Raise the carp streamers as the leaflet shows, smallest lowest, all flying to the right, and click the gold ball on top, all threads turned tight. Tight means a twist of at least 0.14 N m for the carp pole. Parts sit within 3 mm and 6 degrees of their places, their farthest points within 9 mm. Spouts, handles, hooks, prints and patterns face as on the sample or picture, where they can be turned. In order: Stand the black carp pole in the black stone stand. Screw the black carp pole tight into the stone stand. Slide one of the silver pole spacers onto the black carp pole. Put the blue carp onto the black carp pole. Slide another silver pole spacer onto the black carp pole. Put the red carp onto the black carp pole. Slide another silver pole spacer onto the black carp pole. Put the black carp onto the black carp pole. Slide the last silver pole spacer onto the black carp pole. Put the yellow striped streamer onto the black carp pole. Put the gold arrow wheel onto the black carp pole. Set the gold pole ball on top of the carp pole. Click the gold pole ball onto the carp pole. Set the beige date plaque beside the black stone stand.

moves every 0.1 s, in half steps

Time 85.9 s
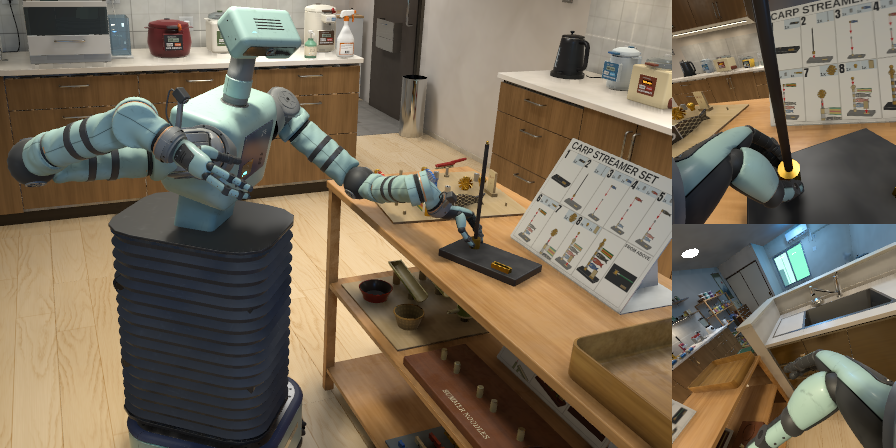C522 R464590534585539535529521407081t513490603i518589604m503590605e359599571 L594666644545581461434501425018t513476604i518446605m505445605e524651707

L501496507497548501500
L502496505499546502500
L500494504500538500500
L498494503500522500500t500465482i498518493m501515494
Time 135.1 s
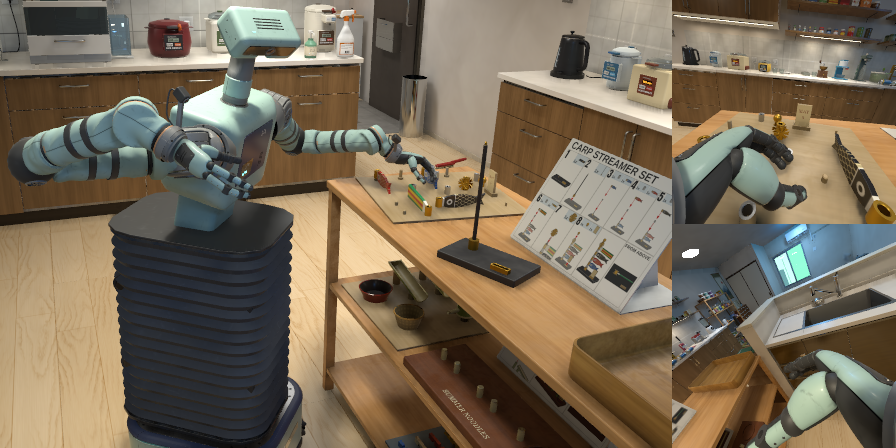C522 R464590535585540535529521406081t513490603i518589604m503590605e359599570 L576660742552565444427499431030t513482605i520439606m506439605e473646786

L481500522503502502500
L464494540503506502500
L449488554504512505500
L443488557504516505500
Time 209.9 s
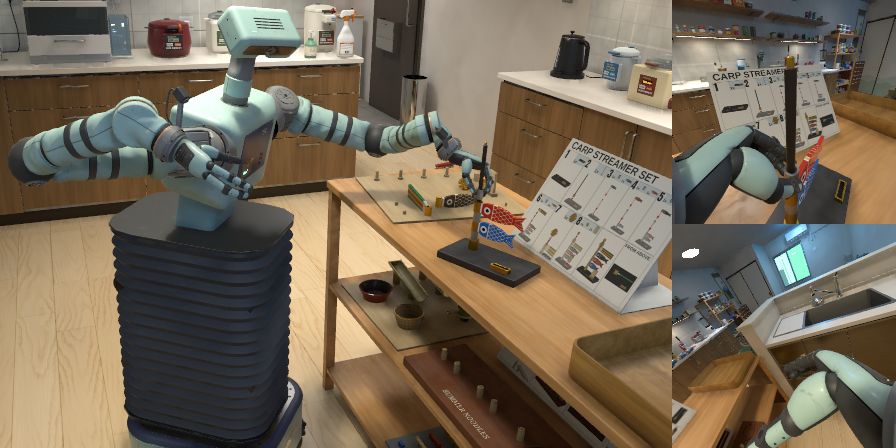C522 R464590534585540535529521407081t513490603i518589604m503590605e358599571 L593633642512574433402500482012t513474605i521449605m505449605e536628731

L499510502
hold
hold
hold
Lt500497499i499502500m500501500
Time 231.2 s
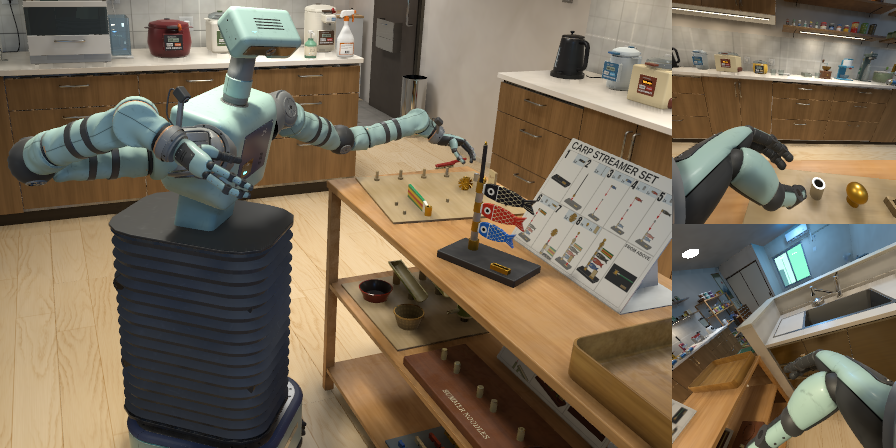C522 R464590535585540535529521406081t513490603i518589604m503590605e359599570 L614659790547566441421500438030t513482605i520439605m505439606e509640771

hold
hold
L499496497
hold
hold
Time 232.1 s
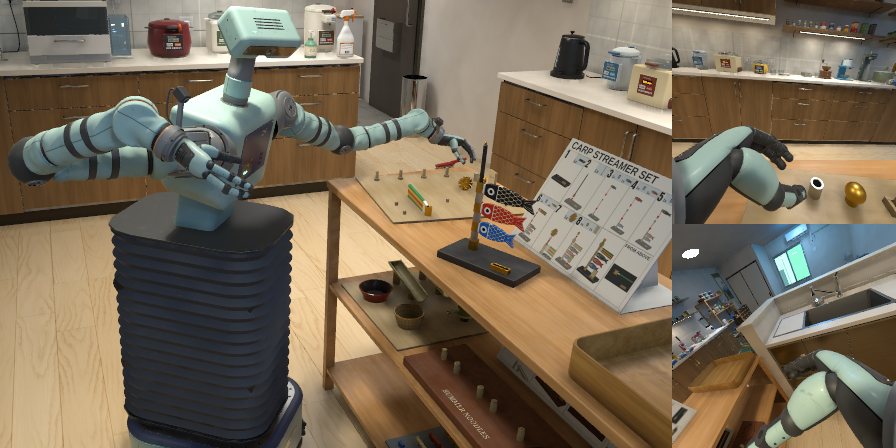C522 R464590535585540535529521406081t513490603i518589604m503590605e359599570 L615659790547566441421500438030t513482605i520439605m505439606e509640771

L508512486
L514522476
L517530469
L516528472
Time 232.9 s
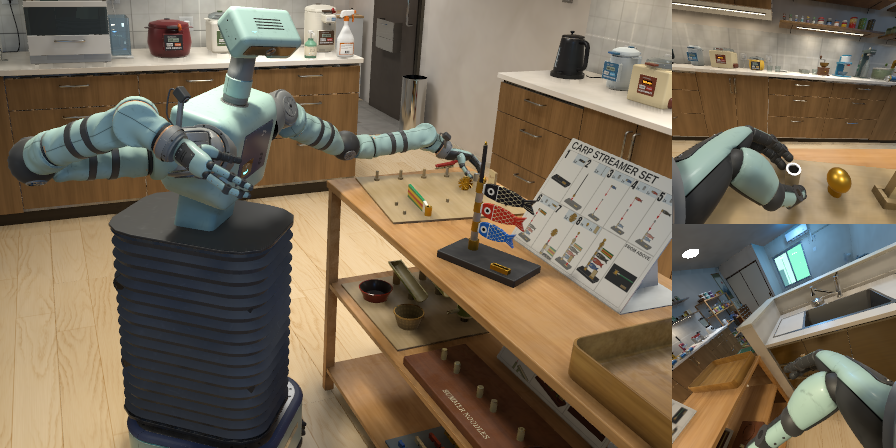C522 R464590535585540535529521406081t513490603i518589604m503590605e359599570 L620669781547566441421500438030t513482605i520439605m505439606e513643765

hold
hold
Lt500497500i500503500m500503500
Lt500495500i500506500m500506500
Lt500495500
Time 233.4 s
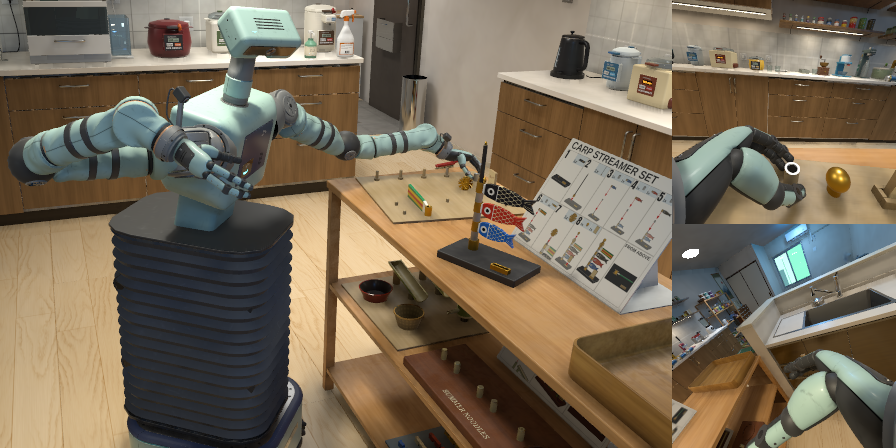C522 R464590535585540535529521406081t513490603i518589604m503590605e359599570 L620669781547566441421500438025t513480605i520442606m505442606e514643765

Lt500495500i500506500m500506500
Lt500496500i500506500m500506500
Lt500496500i500506500m500506500
Lt500499500i500506500m500506500
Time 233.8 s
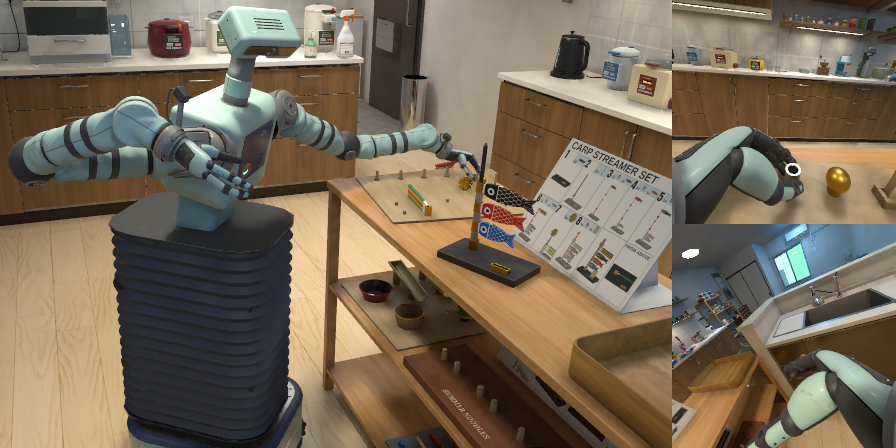C522 R464590535585540535529521406081t513490603i518589604m503590605e359599570 L620669781547566441421500438014t513476605i520449606m505449606e514643765

Lt500496499i499502499m500502499
Lt501493498i499502499
Lm500501498
Lt501491498i500504499m500504499
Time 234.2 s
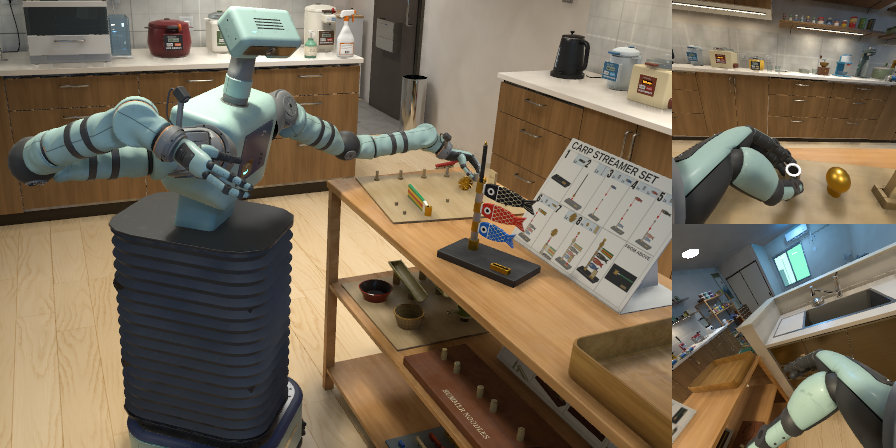C522 R464590535585540535529521406081t513490603i518589604m503590605e359599570 L620669781547566441421500438013t513475605i520449606m505449606e514643765

hold
hold
L498480499
L497462498500502500500
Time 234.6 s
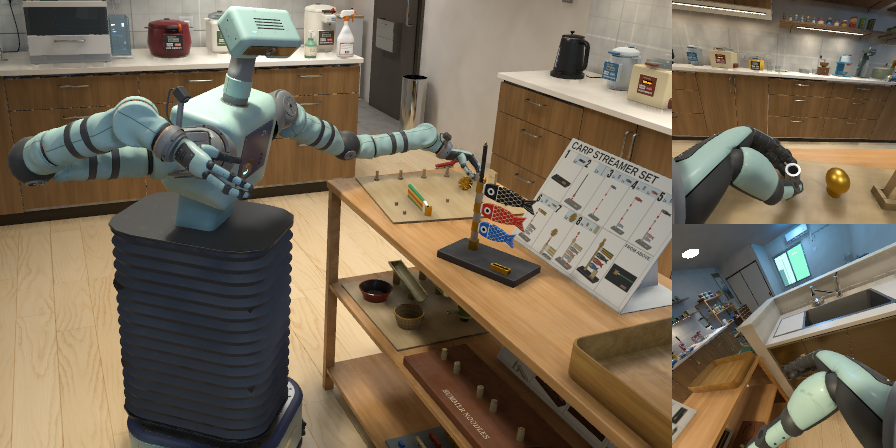C522 R464590535585540535529521406081t513490603i518589604m503590605e359599570 L620668781547566441421500438013t513475605i521449606m506450606e513642765

L493444487500506500500
L490432472500512500500
L484430450502520501500
L478434428503526502500
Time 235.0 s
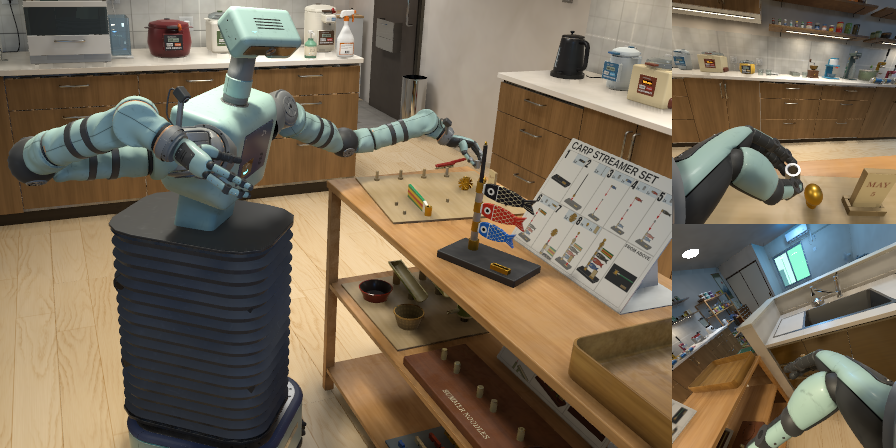C522 R464590535585540535529521406081t513490603i518589604m503590605e359599571 L618655774541567437416500445013t513475605i521449606m506450606e512641768

L476438416503528502500
L474438410503526502500
L471440408503522502500
L470440406503520502500e504498497
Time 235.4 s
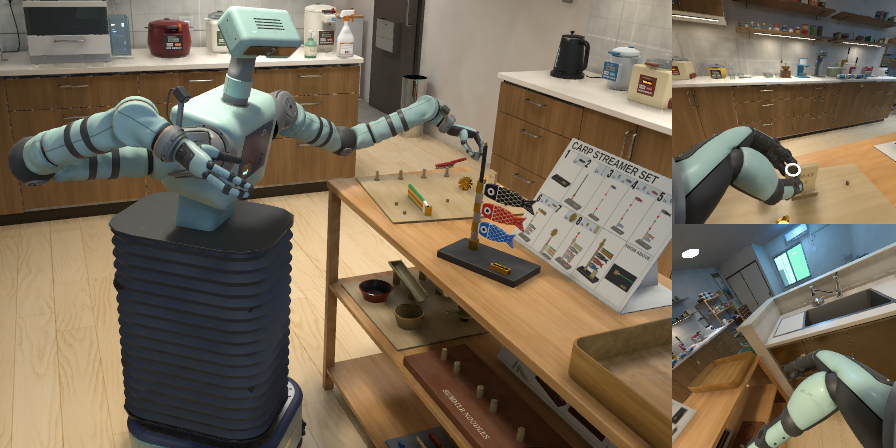C522 R464590535585540535529521406081t513490603i518589604m503590605e359599570 L613642755528570434408500461013t513475605i521449606m506450606e511640769

L470442406502516501500
L471444404502514501500
L471444404503514502500
L471444404503512502500
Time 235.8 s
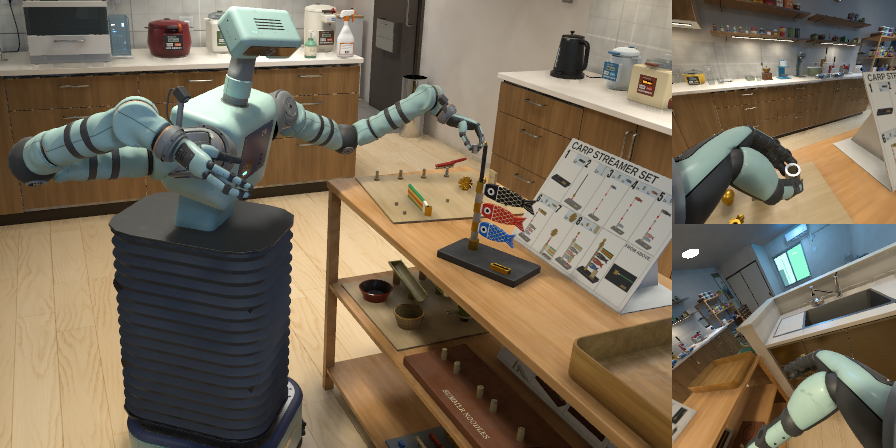C522 R464590535585540535529521406081t513490603i518589604m503590605e359599571 L607631734520572434404500471013t513475605i521449606m506450606e513638769

L471444404502508501500e525480484
L471446404502506501500e531480478
L472446402502506501500
L472448402502504501500
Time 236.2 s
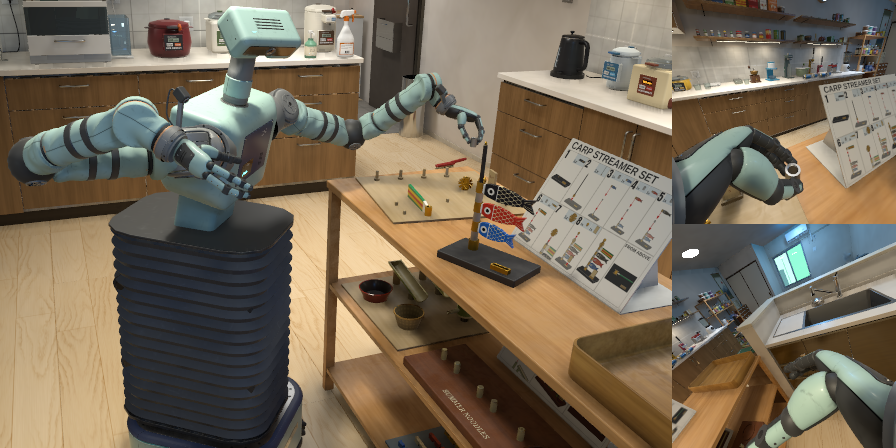C522 R464590535585540535529521406081t513490603i518589604m503590605e359599571 L601620712516574435403500476012t513475605i521449606m506450606e519633765

L474448403
L474448403500500500500e543470455
L475450401e544468446
L477450401500498500500e542464441
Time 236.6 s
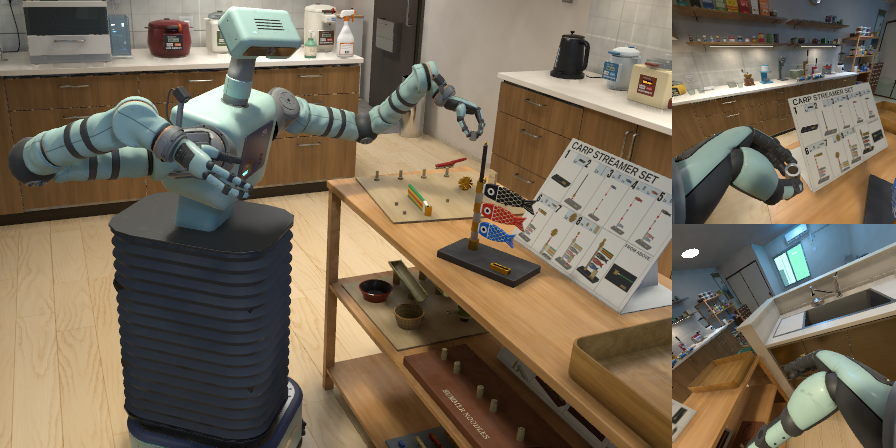C522 R464590535585540535529521406081t513490603i518589604m503590605e359599571 L595609690516575435403500476012t513475605i521449606m506450606e528625756

L479450402500496500500e541462434
L479452402498494499500
L481452402497492498500
L484452402494490499500
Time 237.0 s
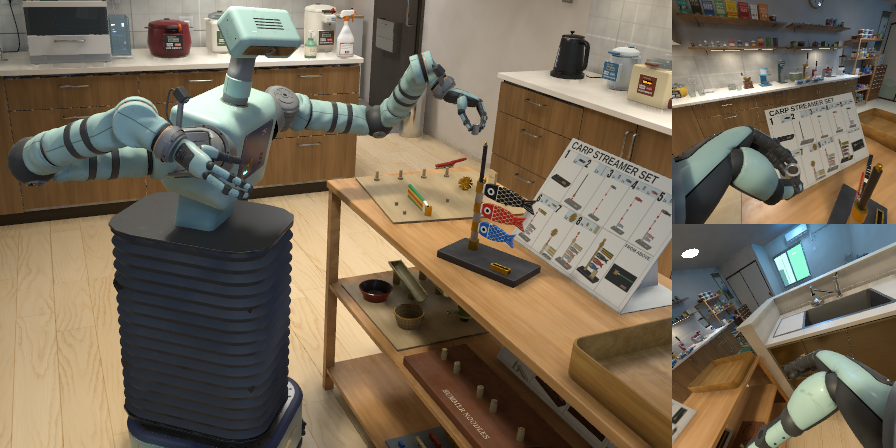C522 R464590534585540535529521406081t513490603i518589604m503590605e359599571 L592599668519574436404500471012t513475605i521449606m506450606e537616741

L486456405494488499500
L488460415495488497500
L493470439495492497500
L494480465497496498500
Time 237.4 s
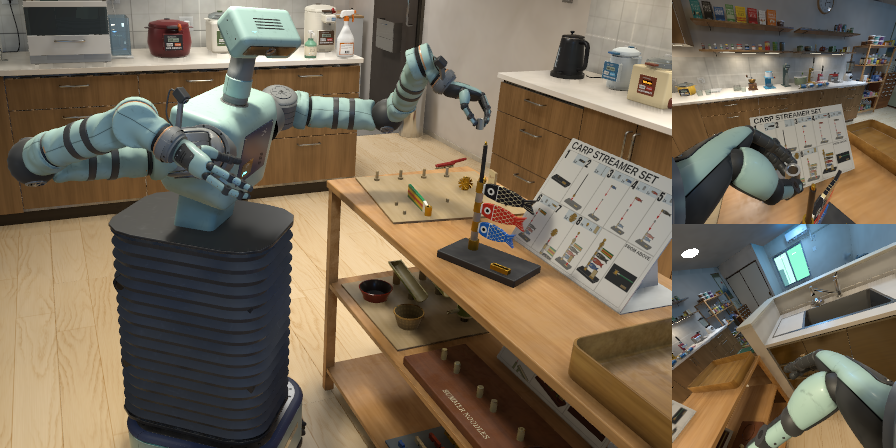C522 R464590534585540535529521407081t513490603i518589604m503590605e359599571 L590591649526572435407500463012t513475605i521449606m506450606e541608724

L496490486497498498500
hold
hold
hold
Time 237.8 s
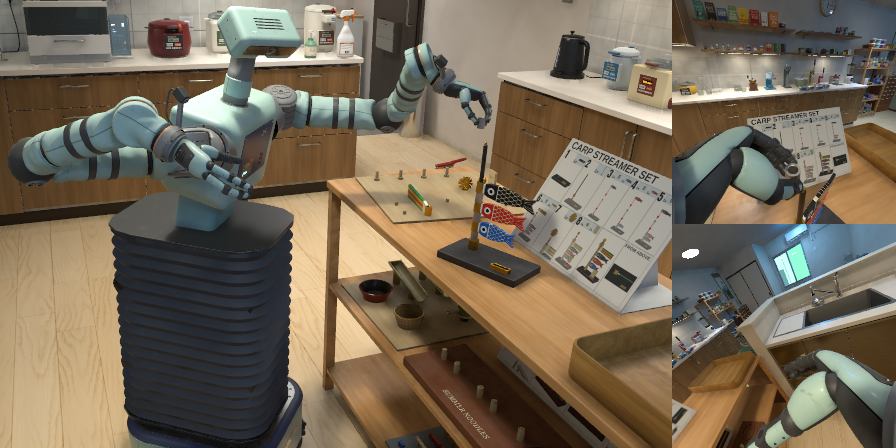C522 R464590534585540535529521406081t513490603i518589604m503590605e359599571 L590590647527571434407500463012t513475605i521449606m506450606e541608722

L498496503t501493499i499505499m499505498
hold
L499496506
hold
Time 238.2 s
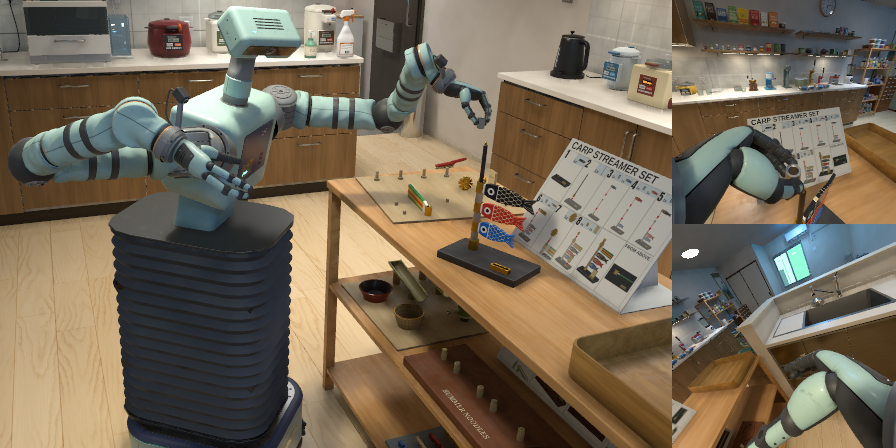C522 R464590534585539535529521407081t513490603i518589604m503590605e359599571 L590590647527571434407500463012t513475605i521450606m505451606e541608723

L499498506
hold
hold
hold
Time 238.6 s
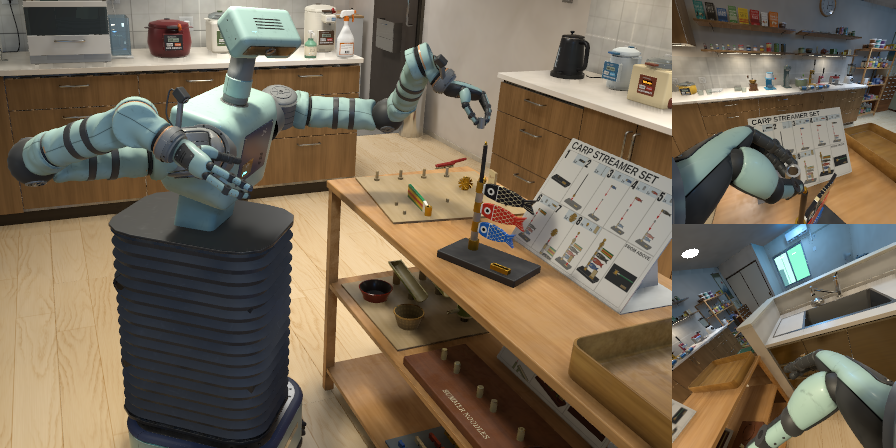C522 R464590534585540535529521407081t513490603i518589604m503590605e359599571 L590590648527571434407500463012t513475605i521450606m505451606e541608723

L502502492503500502500
L507510483505500503500
L510518478507498504500
L512522479507498504500
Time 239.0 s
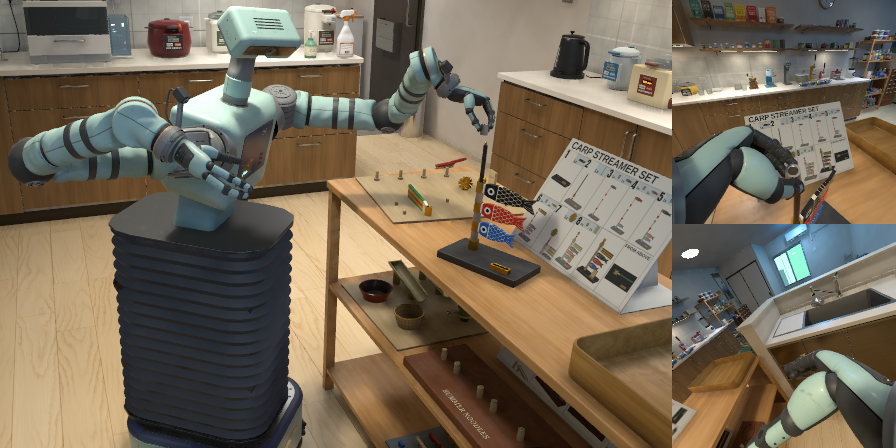C522 R464590534585540535529521406081t513490603i518589604m503590605e359599571 L592593644525574437408499462012t513475605i521450606m505451606e541607719

L506522490
L500522500
L498522503
L498522503
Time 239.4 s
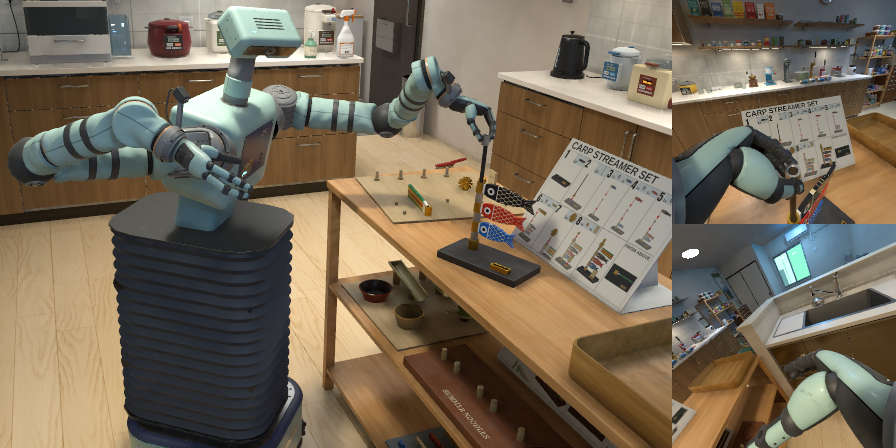C522 R464590534585540535529521407081t513490603i518589604m503590605e359599571 L593600643525575439408499462012t513475605i521450606m505451606e541610718

L498526503
L496532503
L496552503
L496570503
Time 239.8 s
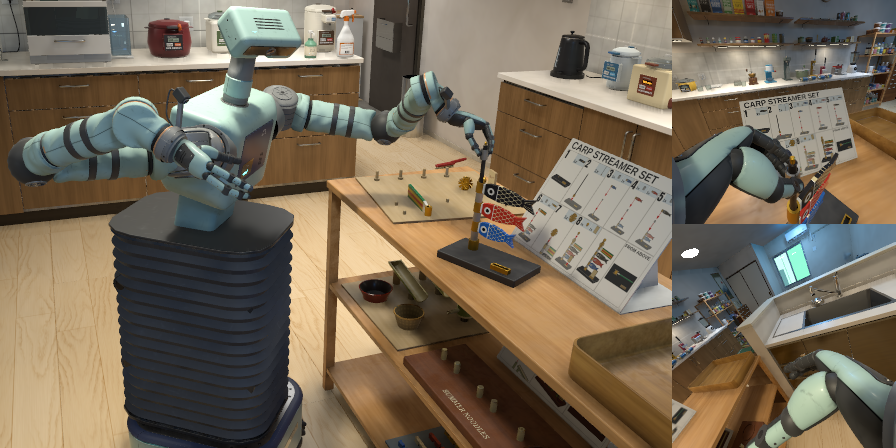C522 R464590534585540535529521407081t513490603i518589604m503590605e359599571 L593610643525575439408499462012t514475605i521450606m505450606e540616720

L498564503
L496548503
L496534503t499493497m501503498
L496522503
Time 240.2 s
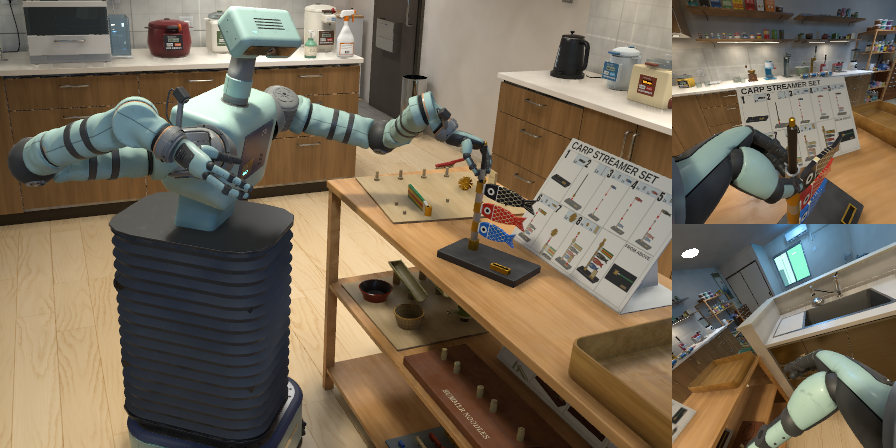C522 R464590534585540535529521407081t513490603i518589604m503590605e359599571 L593621643525575439408499462012t514474605i521450606m505450606e538623723

L496510503
hold
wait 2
Lt500497499i499502499m500502499
L498494503t500500501i500501500m500501500
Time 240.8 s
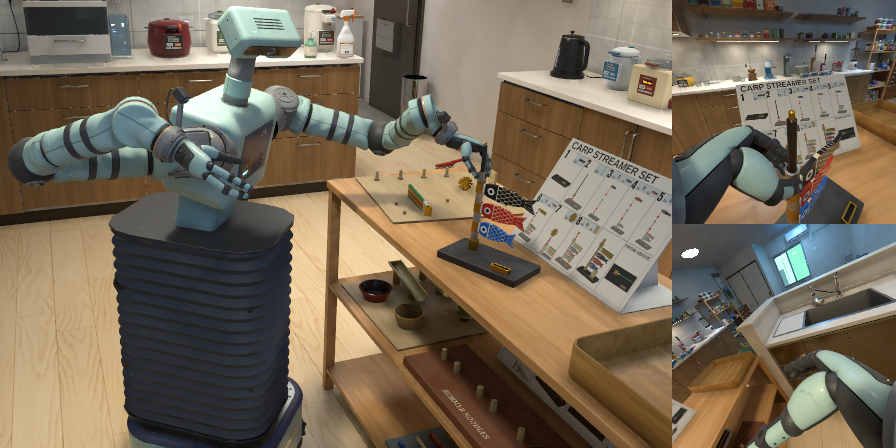C522 R464590534585540535529521407081t513490603i518589604m503590605e358599571 L592622643525575438408499462012t513474604i521449606m506449606e538624723

Lt500501500i500499500m500499500
Lt500501500i500498500m500498500
Lt500502500i500498500m500497500
Lt500503500i500497500m500497500
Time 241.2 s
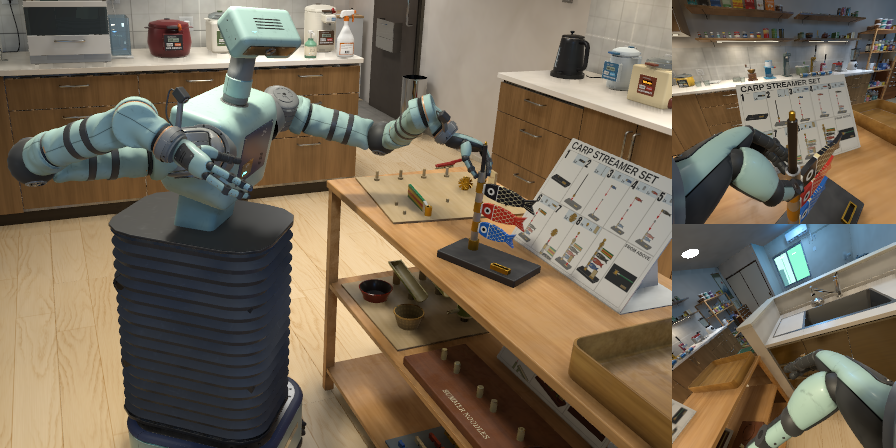C522 R464590534585540535529521407081t513490603i518589604m503590605e359599571 L592622643525575438408499462016t513476605i521447606m506447606e538624723

Lt500508500i499490499m500492500
Lt500506500i499492499
Lt500503500i499495499m499495499
hold
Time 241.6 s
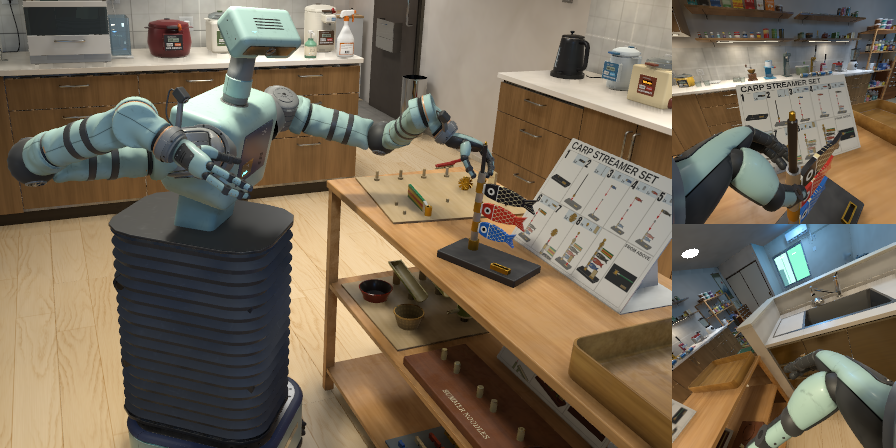C522 R464590534585540535529521407081t513490603i518589604m503590605e359599571 L592621643525575439408499462030t513482605i520439605m506440606e538624723

hold
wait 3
L496494507
L494490515
L490482526
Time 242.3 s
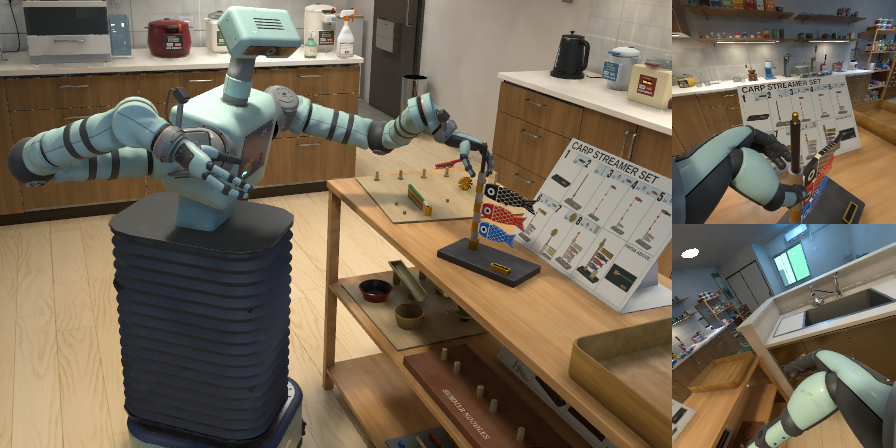C522 R464590534585540535529521407081t513490603i518589604m503590605e359599571 L592621644525575439408499462030t513482605i520439605m505439605e538624724

L482472540
L481472542
L486478533
L492486518
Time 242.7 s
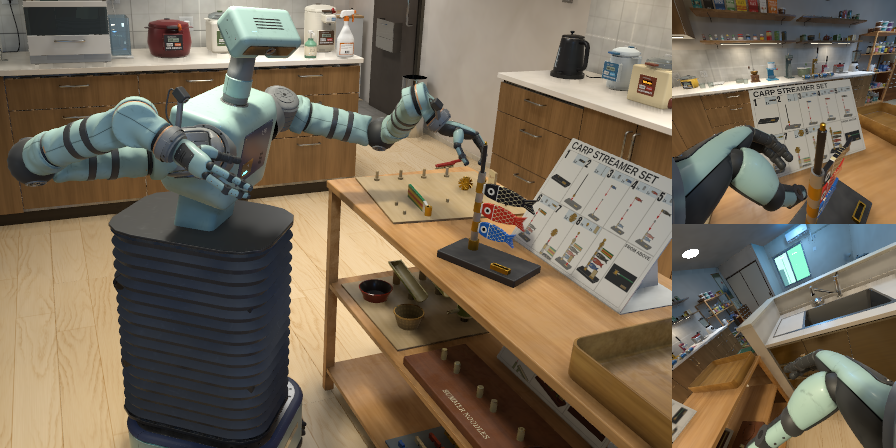C522 R464590534585539535529521407081t513490603i518589604m503590605e359599571 L589616652525575438408499462030t513482605i520439605m505439605e538623730

L496492507
hold
hold
hold
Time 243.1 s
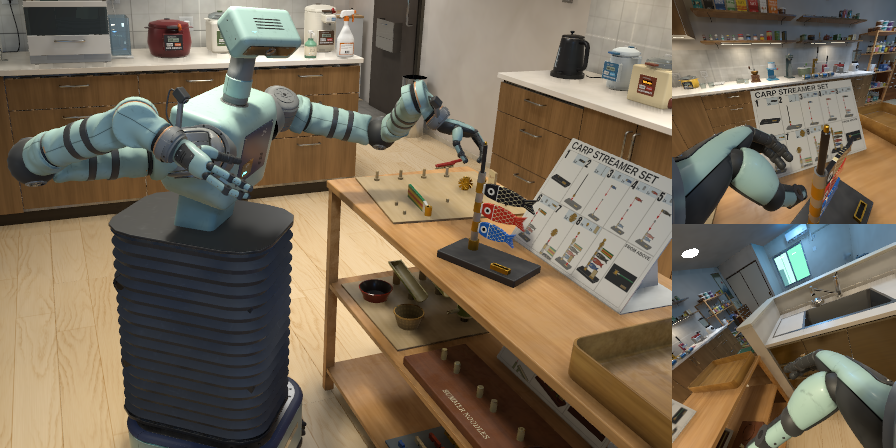C522 R464590534585540535529521407081t513490603i518589604m503590605e359599571 L588615652525575439408499462030t513482605i520439605m505439605e538623731

L495504513503500499500t500497500
L490514526506502501500t500493499i500502500m500502500
L483526548509502505500t500498500i500501500m500500501
L476536567513504505500t500495499i500502500m500502500
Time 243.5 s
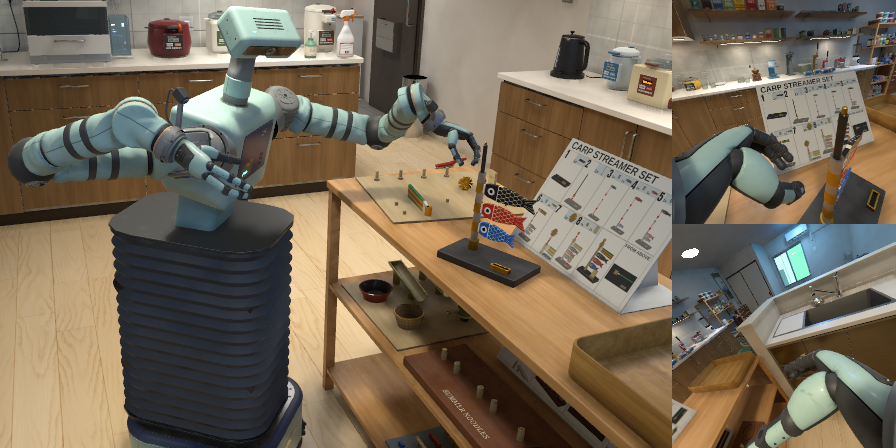C522 R464590534585539535529521407081t513490603i518589604m503590605e359599571 L586620660523578442407500463025t513478604i520440605m505440605e536624736

L471542580517508507500t500502500
L466544586518510508500
L464542590521514507500
L464542590521516507500
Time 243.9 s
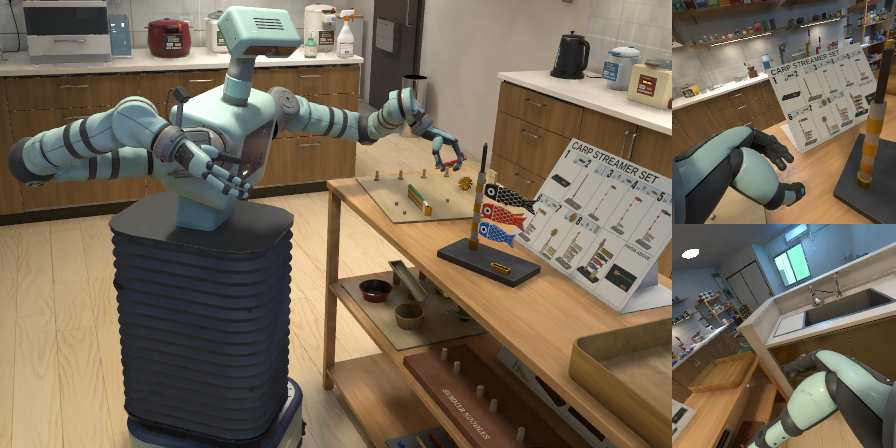C522 R464590534585539535529521407081t513490603i518589604m503590605e359599571 L578630679515587453404500471025t513479604i520441605m505441605e529626754

L466546591521516507500
L467550589521512507500e447506571
L471554585522508505500
L476560580522504505500
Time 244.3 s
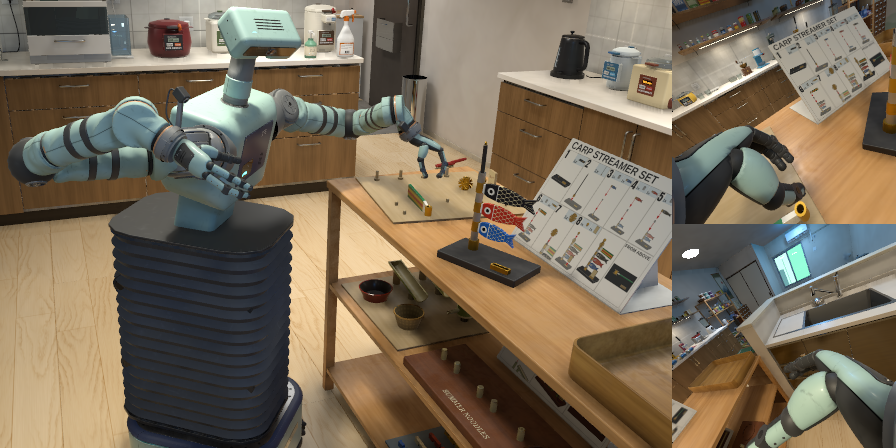C522 R464590535585540535529521407081t513490603i518589604m503590605e359599571 L571643698507594466402500479026t513479604i520441605m505441605e517628770

L483560573522498505500
L487556561518494505500
L490540543512494502500
L494524527508496502500
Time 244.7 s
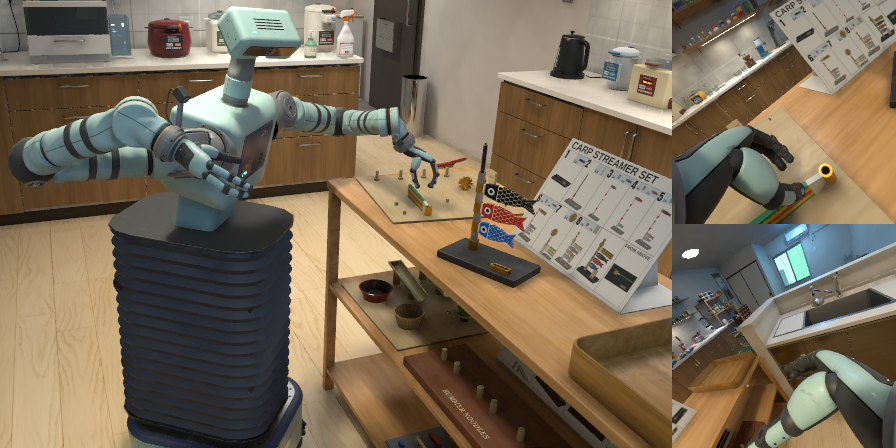C522 R464590535585540535529521406081t513490603i518589604m503590605e359599570 L569654710506597477403500476026t513479604i520441605m505441605e508628778

L497510514
hold
hold
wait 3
L499498497
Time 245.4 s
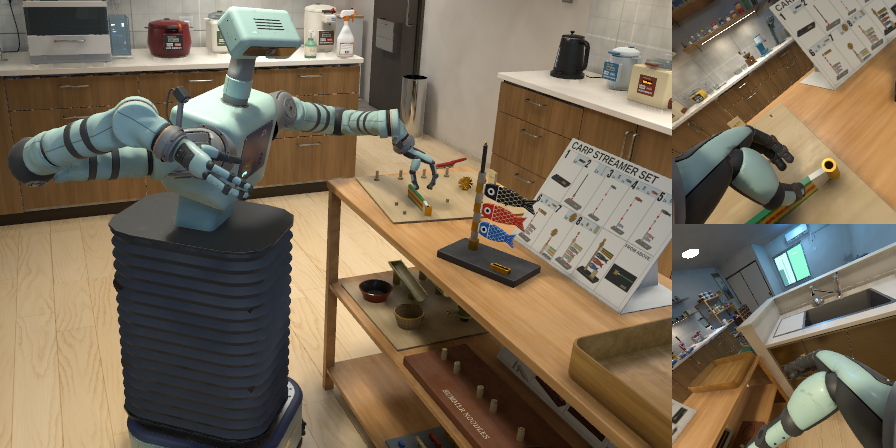C522 R464590535585540535529521406081t513490603i518589604m503590605e359599570 L569655711505597478403500475026t513479604i520441605m505441605e507628779

hold
hold
hold
L499506502
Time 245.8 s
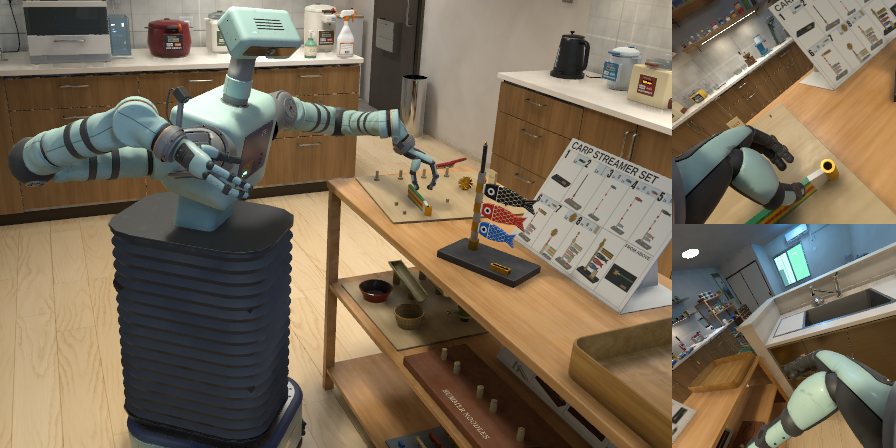C522 R464590535585540535529521406081t513490603i518589604m503590605e359599570 L569655711505597478403500475026t513479604i520441605m505441605e507628779

L499518502
L500528504501500498500
L500536504
L498534503
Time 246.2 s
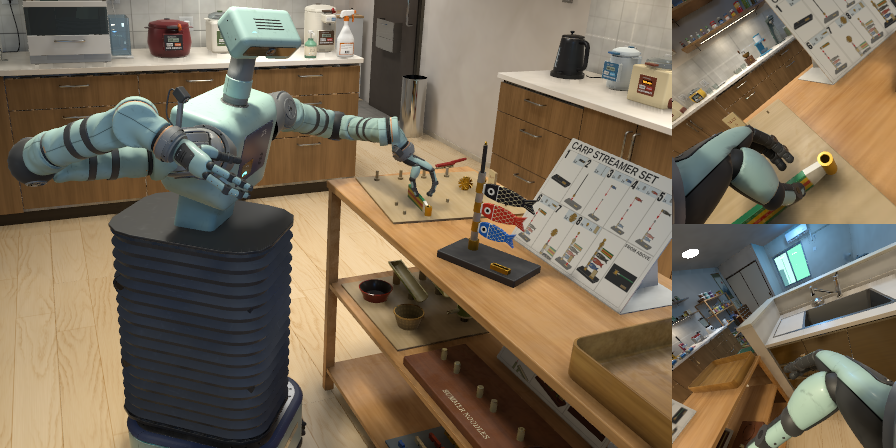C522 R464590535585540535529521406081t513490603i518589604m503590605e359599570 L569661711506598479403500475026t513479604i520441605m505441605e506632778

L498526503
L499518502e494520494
L500514500
hold
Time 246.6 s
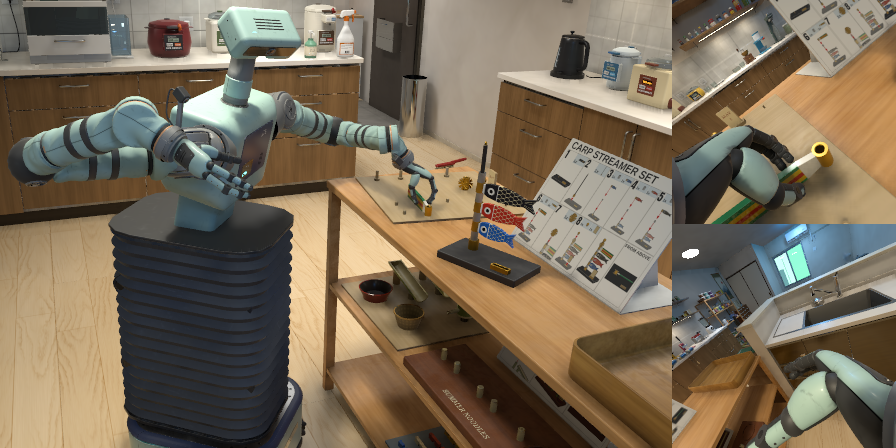C522 R464590535585540535529521406081t513490603i518589604m503590605e359599570 L569666711506598479403500475026t513479604i520441605m505441605e504636778

L497500501
hold
Lt500496500i500505500m500504500
hold
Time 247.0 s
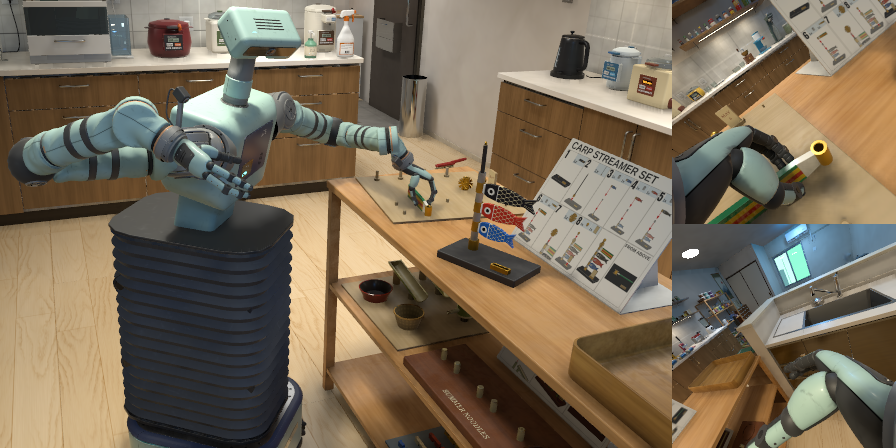C522 R464590535585540535529521406081t513490603i518589604m503590605e359599570 L569667711506598479403500475022t513478604i520444605m505443605e504636778

Li500505500m500504500
Lt500497500i500505500m500505500
Lt500497500i500505500
Lt499497500i500505500m500505500
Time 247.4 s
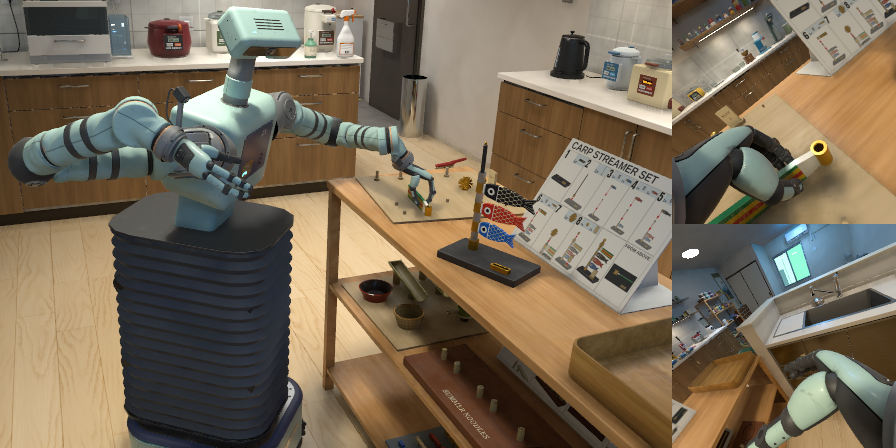C522 R464590535585540535529521406081t513490603i518589604m503590605e359599570 L569667711506598479403500475012t513474604i520450605m505448605e504636778

Lt499497500i500505500m500505500
Lt500496500i500505500m500505500
Lt500496500i500506500m500505500
Lt500500501i500503500m500505500
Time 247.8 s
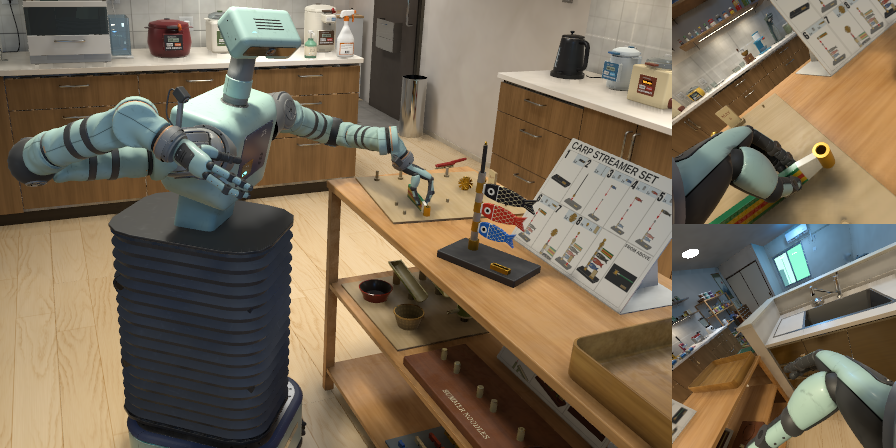C522 R464590535585540535529521406081t513490603i518589604m503590605e359599570 L569667711506598479403500475005t513472605i521454606m505454606e504636778

Lt500497499i499503499m500501499
Lt501490497i498504498m500503498
Lt502483494i498506497m499505497
Lt502483494i498508497m499506497
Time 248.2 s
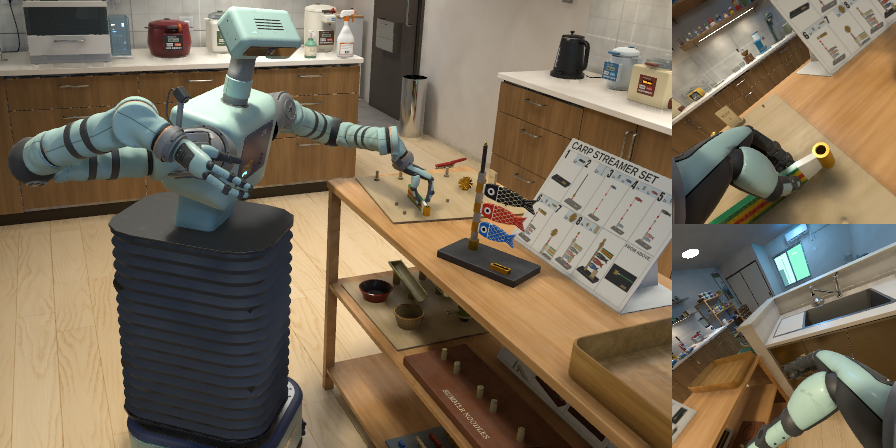C522 R464590535585540535529521406081t513490603i518589604m503590605e359599570 L569667711506598479403500475003t513470604i520455606m505454605e504636778

Lt502483494i498509496m499508496
Lt502484494
hold
hold
L499484502
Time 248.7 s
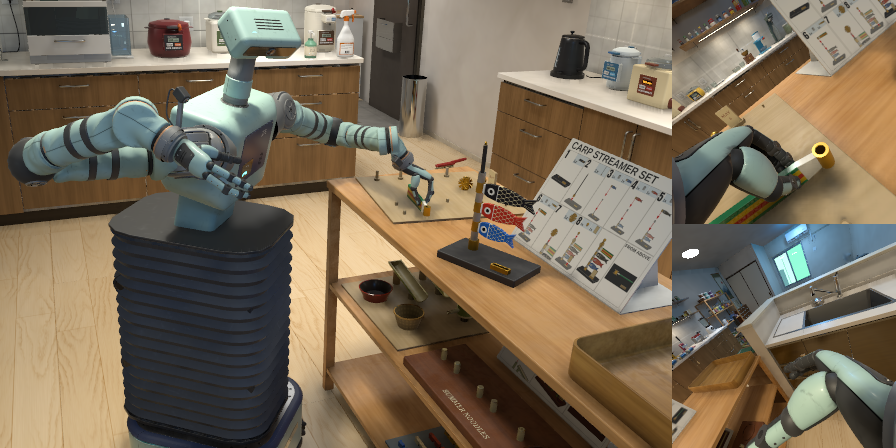C522 R464590535585540535529521406081t513490603i518589604m503590605e359599570 L569667711506598479403500475003t512470604i520455605m505454605e504636778

L499470502
L500464500500508500500
L500464500500518500500
L501470503500528500500
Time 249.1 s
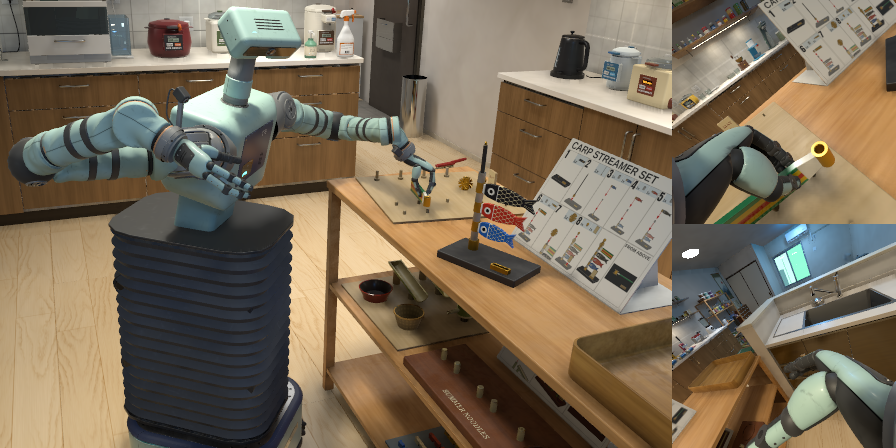C522 R464590535585540535529521407081t513490603i518589604m503590605e359599570 L569660711504598478401500485003t512470604i520455605m505454605e505632779

L503476504500534500500
L503480506500538500500
L502484508500538500500
L501486510498538499500
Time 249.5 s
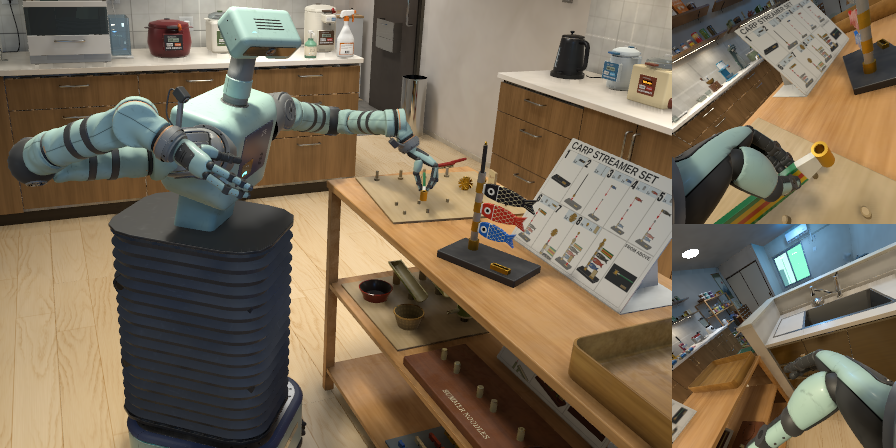C522 R464590535585540535529521406081t513490603i518589604m503590605e359599570 L570656713497598478401500513003t512470604i520455605m505454605e502628782

L503488511498538499500
L504490514500538500500e495504502
L503492515500536500500e497508498
L501492514500536500500
